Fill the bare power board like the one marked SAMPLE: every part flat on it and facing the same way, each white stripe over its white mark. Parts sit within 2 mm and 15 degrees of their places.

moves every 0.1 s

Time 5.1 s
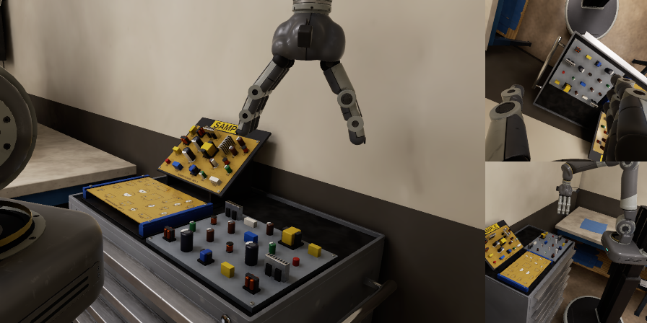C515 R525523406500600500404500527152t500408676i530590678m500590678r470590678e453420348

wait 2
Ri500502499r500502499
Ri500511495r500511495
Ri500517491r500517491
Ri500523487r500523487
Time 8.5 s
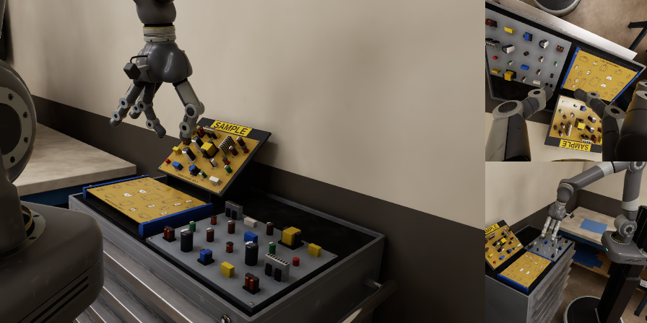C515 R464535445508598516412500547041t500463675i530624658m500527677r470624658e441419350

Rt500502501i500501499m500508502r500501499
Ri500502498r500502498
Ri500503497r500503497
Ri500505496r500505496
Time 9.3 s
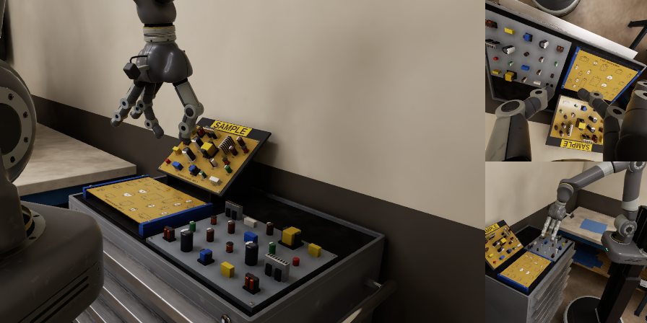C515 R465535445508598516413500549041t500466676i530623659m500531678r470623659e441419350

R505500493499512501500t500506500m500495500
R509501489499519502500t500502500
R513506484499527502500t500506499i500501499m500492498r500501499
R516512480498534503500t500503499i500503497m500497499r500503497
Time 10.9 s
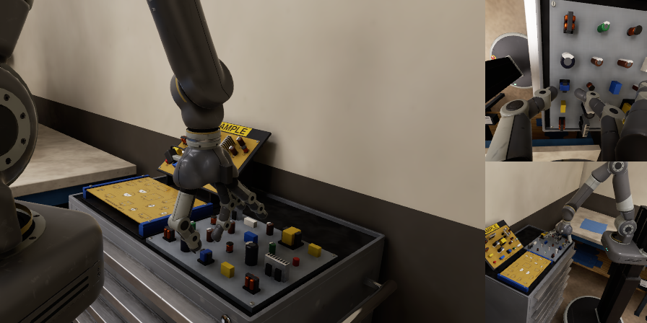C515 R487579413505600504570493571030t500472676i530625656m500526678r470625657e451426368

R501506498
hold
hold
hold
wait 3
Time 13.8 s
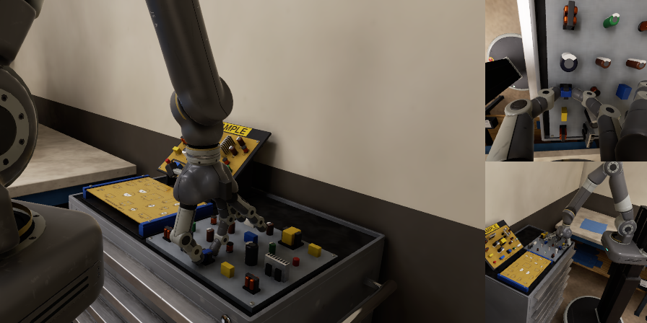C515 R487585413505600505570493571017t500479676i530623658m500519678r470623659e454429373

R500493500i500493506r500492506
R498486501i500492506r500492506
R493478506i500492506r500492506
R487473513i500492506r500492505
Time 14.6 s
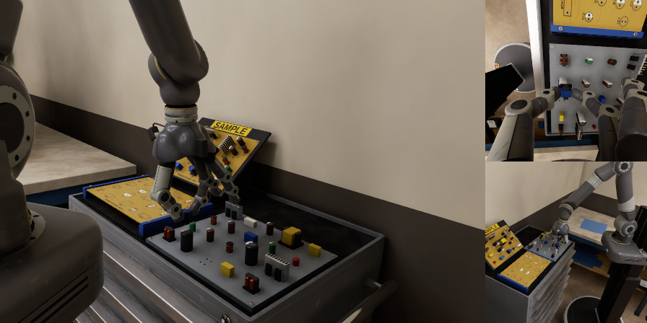C515 R473570428505600505570493571016t500479676i530605672m500519678r470604672e443425368

R456499543i500495502r500493504
R456500543
R455500543i500497501r500498501
R456500543i500495502r500499500
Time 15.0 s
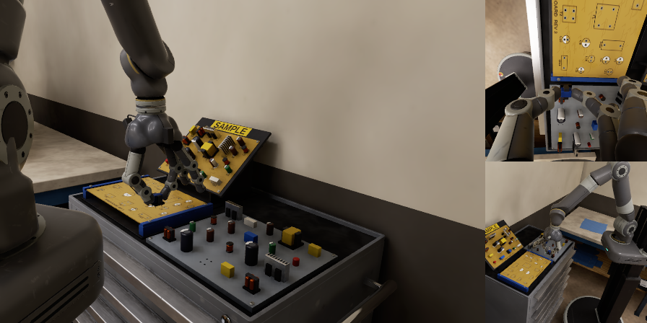C515 R455570448505600504570494571016t500479676i530600674m500519678r470597676e435430378

R457500542
R459502540
R465508534i500498501r500498501
R473515526
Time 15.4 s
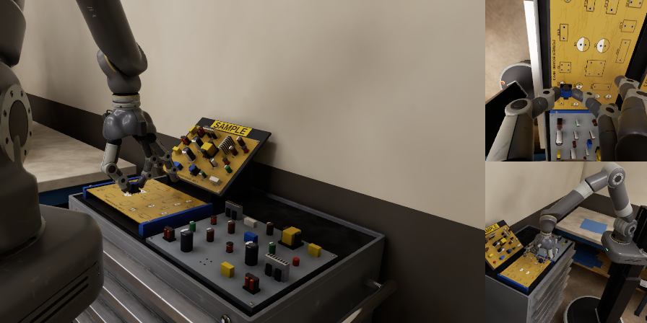C515 R438571466505600504570494571016t500479676i530596676m500519678r470596676e428437389

R484517516
R493514507
R498507502
R500502500
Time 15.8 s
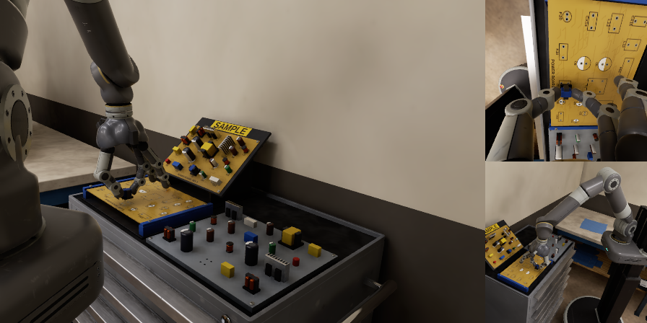C515 R433577471505600504570494571016t500479676i530595676m500519678r470595677e425442394

hold
hold
hold
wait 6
R500501499
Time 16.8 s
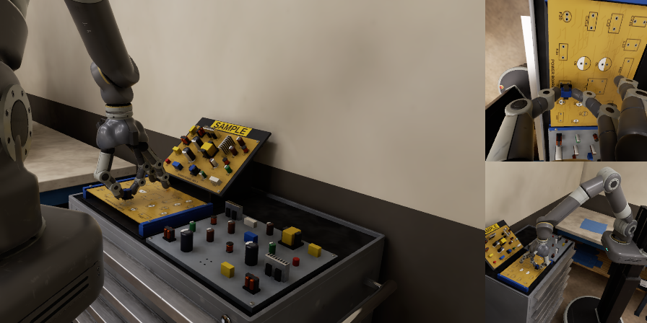C515 R433577471504600505570494571016t500479676i530595676m500519678r470595677e425442394

R499502499501500499500
R499503499
R500504500
R501505500
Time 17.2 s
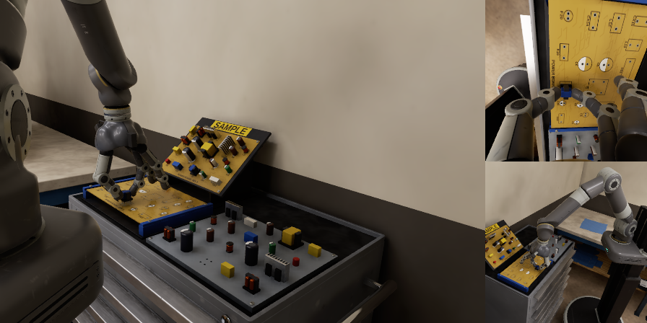C515 R433578470505600505570492571016t500479676i530595676m500519678r470595677e425442394

R500505500
R500504500
R500504500
R500503500
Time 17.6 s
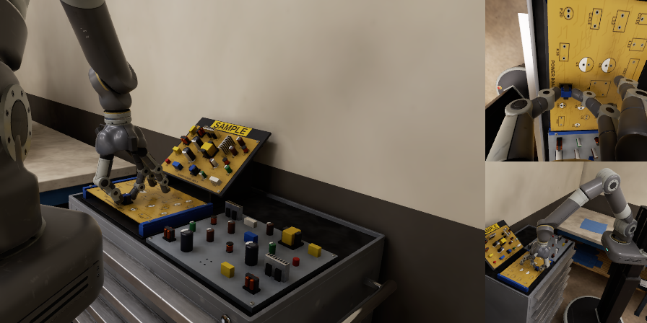C515 R433581470505600505570492571016t500480675i530595676m500519678r470595677e425443395

hold
R500500500
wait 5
Rt500506498m500491497
Rt500501500m500499500
Rt500498500m500501500
Rt500497500m500502500
Rt500496500m500503500
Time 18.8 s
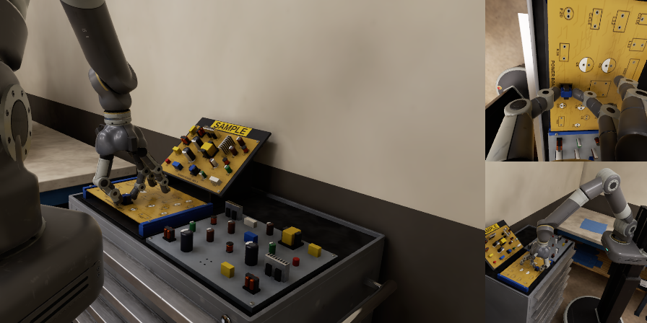C515 R433580470505600505570492571020t500478676i530595676m500521678r470595677e425443395

Rt500494500i500509496m500505500r500509496
Ri500519490r500517491
Ri500522486r500517490
Ri500518487r500514491
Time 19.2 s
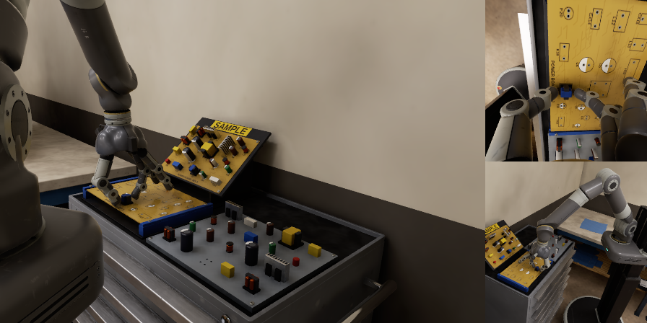C515 R433581470505600505570492571030t500472676i530611668m500525678r470609670e425443395

Ri500512491r500512491
R500497500i500508494r500511491
R500491499i500504496r500506495
R504485497r500505496
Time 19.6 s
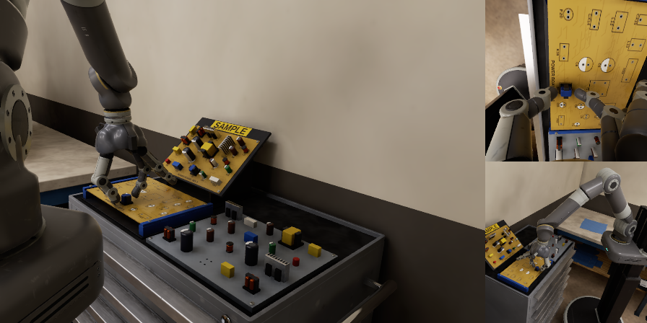C515 R433579470505600505570492571031t500472676i530624658m500526678r470619662e425442394

R509480494i500501499r500505496
R518481488i500503497r500504496
R528487481i500503497
R536494474i500505496
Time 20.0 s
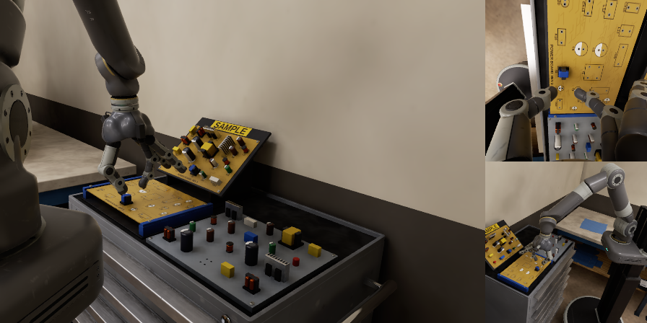C515 R440572465505600506570492571031t500472676i530620661m500526678r470624658e429436388

R543498469i500503497r500501499
R546499467
R547500467i500505496
R547500466i500505496
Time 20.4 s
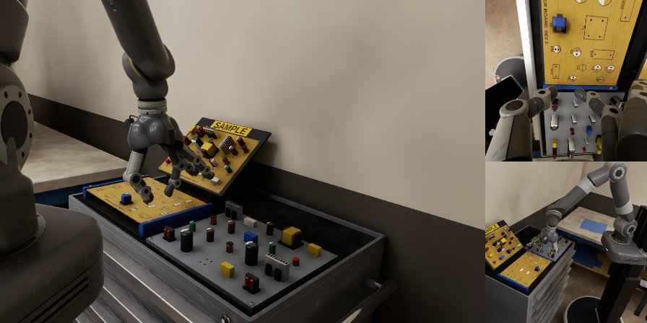C515 R459571450505600506570492571031t500472676i530620661m500526678r470625657e437431380

R547500467
R548500467
R547500467
R547500467
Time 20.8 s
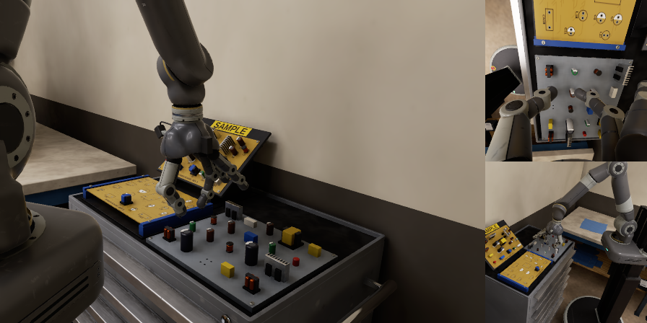C515 R479571434505600506570492571031t500472676i530625657m500526678r470625657e446427373

R548500466499500500500
R547500466
R547500467
R547500467
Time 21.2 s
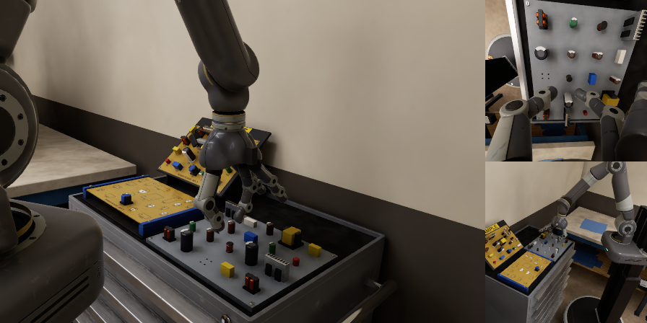C515 R500571419505600505570493571031t500472676i530625657m500526678r470625657e455426367

R545500468
R540503472
R531507478
R521511485
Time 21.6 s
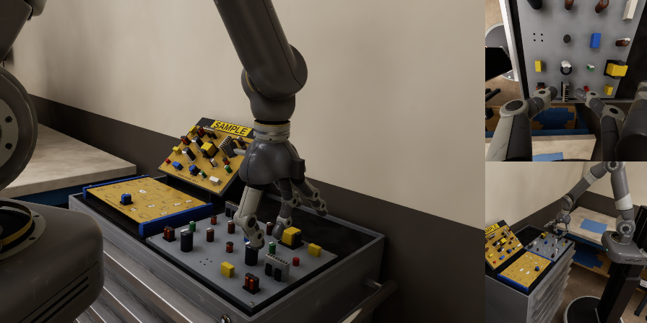C515 R517573406504600505570493571031t500472676i530625657m500526678r470625657e464427364

R512511492
R505508497
R501504499
hold
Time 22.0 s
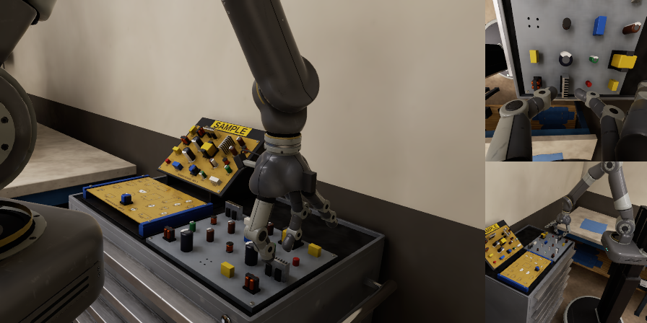C515 R520576403505600505570493571031t500472676i530625657m500526678r470625657e467429366

hold
hold
R500502500t500501500m500499500
R500505500500501500500t500504499i500498502m500494498r500498502
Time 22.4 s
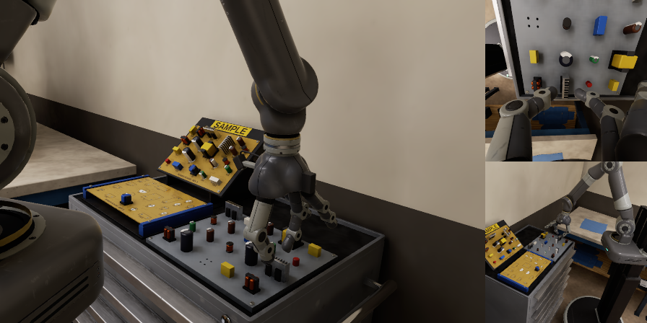C515 R520577403505600505570493571030t500472676i530625657m500525678r470625657e467429366

R500509500t500503500i500499500m500497500r500500501
R500511500t500503499m500496499r500499501
R500509500t500507498i500497503m500490497r500495504
R500506500t500501500i500503497m500499500r500500499
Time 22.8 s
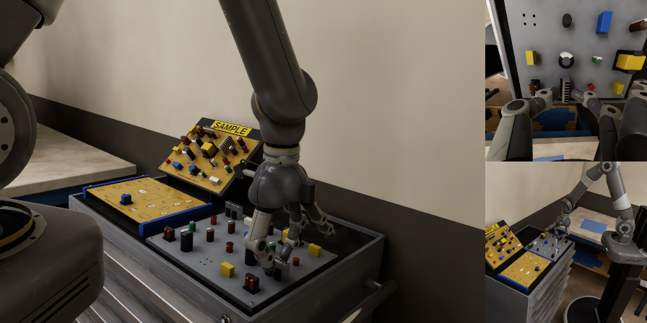C515 R520581403505600505571493570017t500477675i530620661m500518676r470619662e469431368

Rt500504499i500503497m500494499r500501499
Rt500499501i500504496m500504502r500507494
Rt500502500i500501499m500497500r500505495
Rt500499501i500502498m500504501r500505496
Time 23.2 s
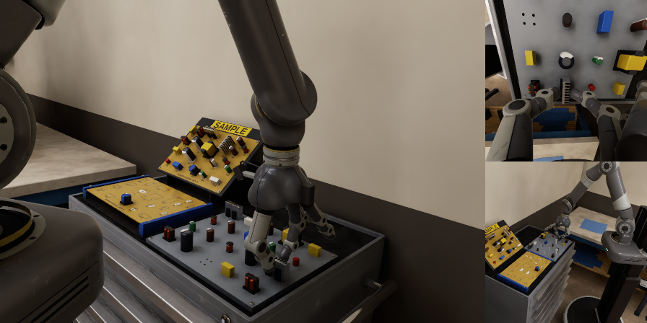C515 R520581403505600505571493570016t500478675i530624658m500517677r470621660e470431368

Rt500502501i500501499m500498501r500503497
Rt500503501m500498501
hold
Rt500505500m500496500
Rt500505500m500495500
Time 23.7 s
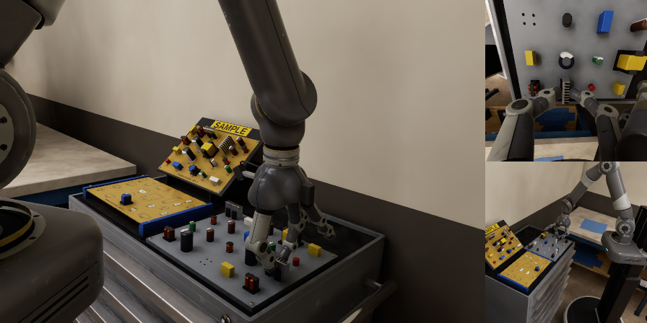C515 R520581403505600505571493570012t500481676i530624657m500516678r470621660e470431368

Rt500505500m500499500
Rt500504498i500499501m500494497r500503498
Rt500507496i500494505m500487494r500499501
Rt500511495i500493506m500480491r500494504
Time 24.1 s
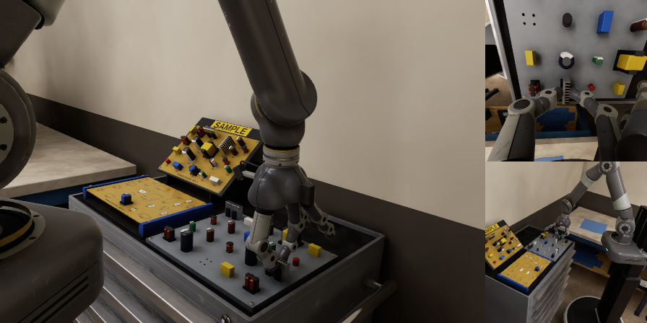C515 R520581403505600505571493570009t500483676i530623658m500515678r470622659e470431368

R500494500i500492506r500492506
R499486501i500492506r500492506
R498478502500501500500i500492506r500492505
R495473505500503500500i500492505r500492505
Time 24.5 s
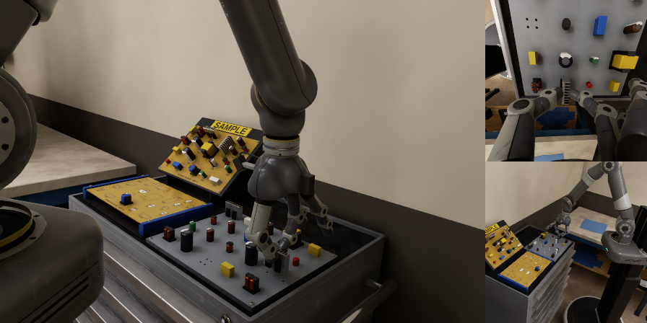C515 R519576404505600505571493570007t500483675i530613666m500514677r470613667e466429366

R488474513499508500500i500492505r500492505
R480478523499514500500i500492505r500492505
R472487534500520500500i500492505r500492505
R465495542500525500500i500492505r500492504
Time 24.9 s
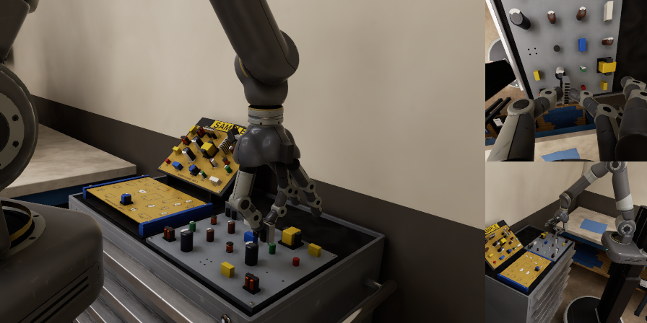C515 R512566414506600504584493554007t500483675i530604672m500514677r470603673e457426365

R462499545499527500500i500492504r500494503
R461501546500528500500
R460501546500528500500r500496502
R460500546500528501500i500498501r500497501
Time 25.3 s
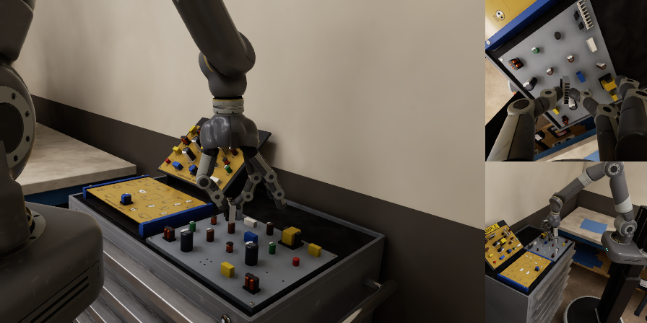C515 R495566434507600500599493514007t500483675i530596676m500514677r470597676e447430377

R460500546501528501500
R461500546501528500500
R461500546501527500500
R461500546501527500500
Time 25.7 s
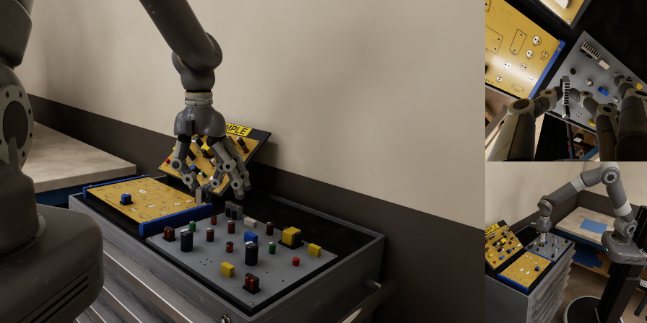C515 R479566456506600498596493471007t500483675i530595676m500514677r470594676e435437389

R462501545500527500500
R463502543500526500500
R470509536501522500500
R477515527501517500500
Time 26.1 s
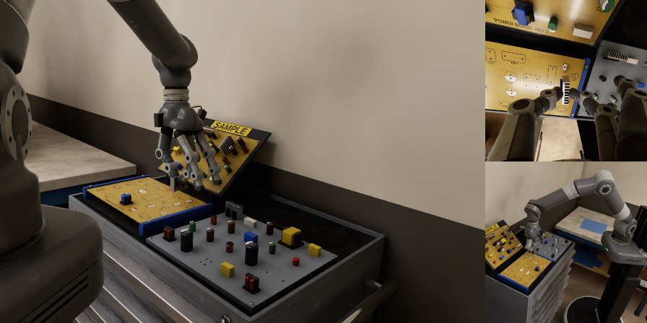C515 R464568474505600495577493437007t500483675i530595676m500514677r470594676e425448400

R487516516501510500500
R494514508501504500500
R498508502
R500502500501500501500
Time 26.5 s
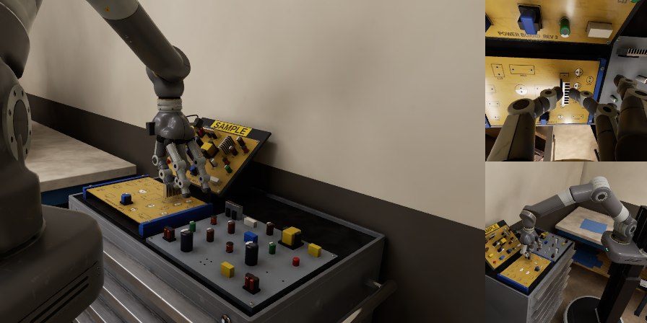C515 R460574479505600495571493430007t500483675i530595676m500514677r470594676e423454405

hold
hold
hold
hold
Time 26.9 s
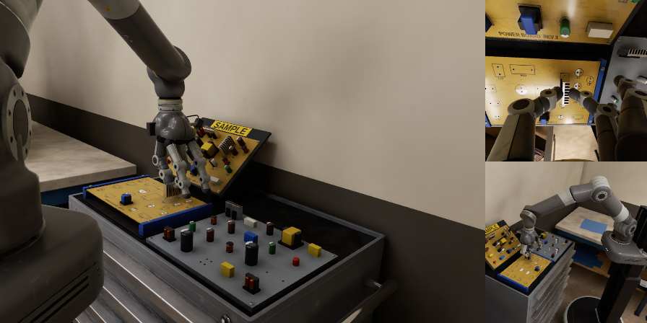C515 R460574479504600495571494430007t500483675i530595676m500514677r470594676e424454405

R501499499500501500500
hold
hold
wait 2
R500501500500500499500
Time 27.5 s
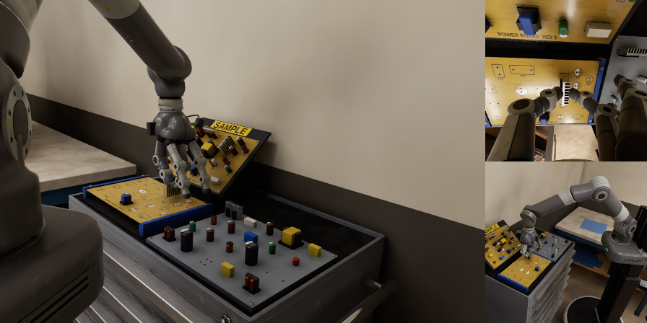C515 R460574479504600495570494429007t500483675i530595676m500514677r470594676e424454405

R500502500
R500503500499499499500
R500504500
R500505500
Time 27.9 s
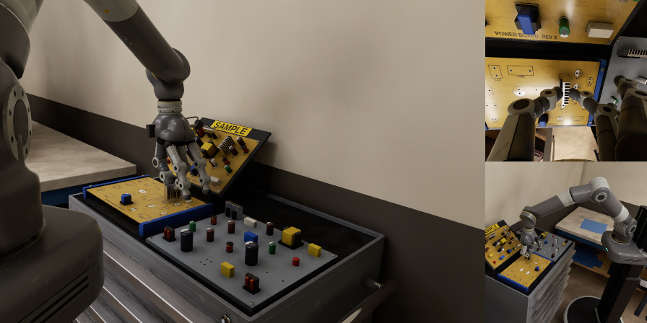C515 R460575479506600494571492430007t500483675i530595676m500514677r470594676e423455405

R500505500
R500505499
R500504500
R500503500
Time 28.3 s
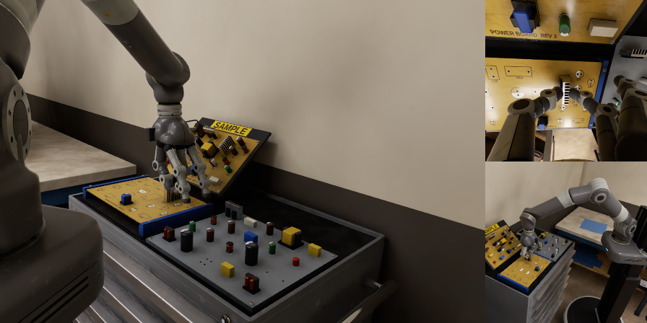C515 R460577479506600495571492430007t500483675i530595676m500514677r470594676e423456406

hold
hold
R500500500
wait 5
Rt500506498m500491497
Rt500501500m500499500
Rt500498500m500501500
Rt500497500m500502500
Rt500496500m500503500
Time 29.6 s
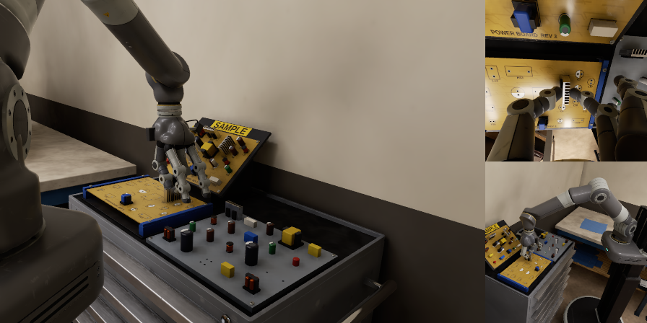C515 R460577479506600495571492430011t500481676i530595676m500516678r470594676e423456406

Rt500496500m500503500
Rt500498500i500502499m500503500r500502499
Rt500498500i500515492m500503500r500515492
Ri500519489r500517491
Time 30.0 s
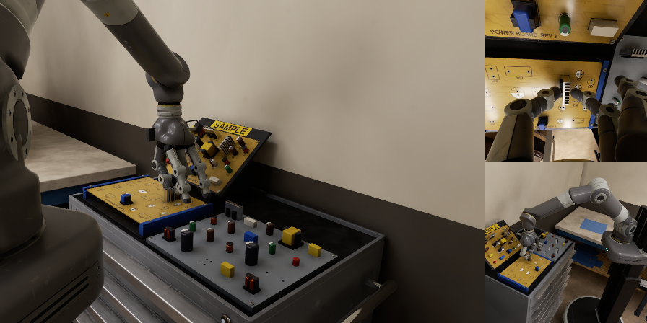C515 R460577479506600495571492430018t500478676i530599675m500519678r470598675e423456406

Ri500519488r500517490
R501497500t500499500i500516489m500501500r500515490
R501491499i500512491r500513490
R503485497500497500500r500510492
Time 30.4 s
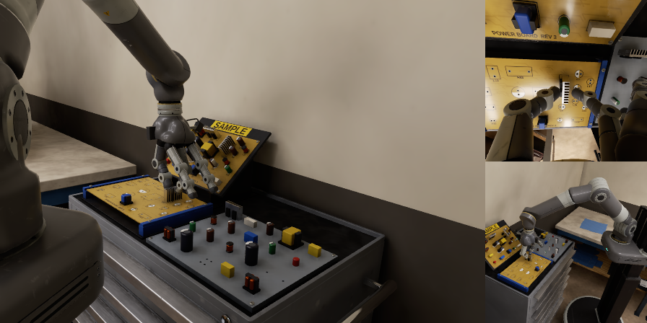C515 R460575479506600495571492430020t500477676i530621660m500521678r470619662e423455405

R506483494500492500500i500503497
R512486489500485500500i500501499
R520492483500476500500i500501499
R526497478500469500500i500504497
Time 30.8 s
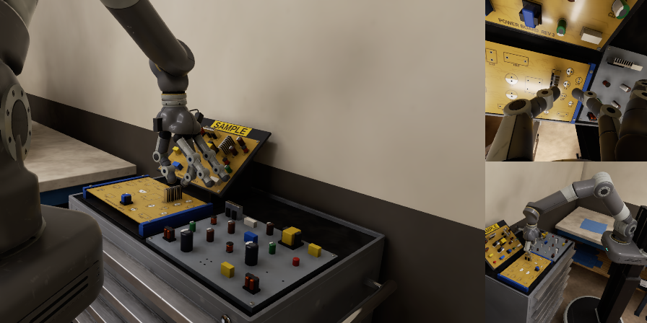C515 R465570474507600496585492448021t500477676i530622659m500521678r470624657e427448400

R530500475500464500500
R531500473500462500500i500502498
R532500472499462500500
R532499472499462500500
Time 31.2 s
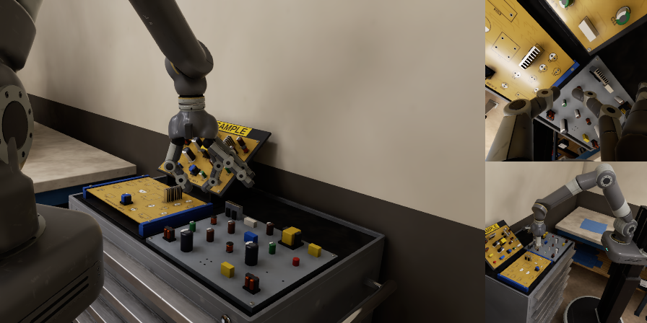C515 R478570462508600501600492503021t500477676i530625656m500521678r470624657e438440392

R532499473500461501500
R532500473500461501500
R533500472499462500500
R532500473499462500500
